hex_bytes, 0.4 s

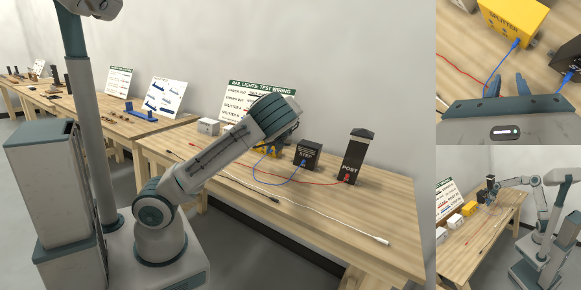R 279 429 913, -1 87 49, 100 -1 4, 32. Base. Camera 519, 2 41 91, 100 -5 0

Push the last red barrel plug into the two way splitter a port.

A203FD93793F8005D8B47800800800
